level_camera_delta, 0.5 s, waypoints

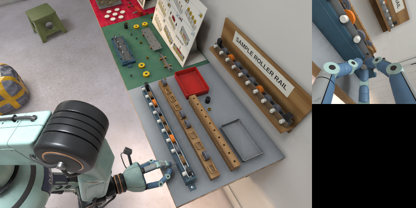R 1 719 253, 92 16 37, 40 -49 -77, 8, tips 0 -12 146, 10 5 146, -11 6 146. Base. Camera 778, -4 81 58, 100 5 0

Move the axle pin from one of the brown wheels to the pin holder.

R504462529463488513492t500512494i483492489m517490490 B500500500
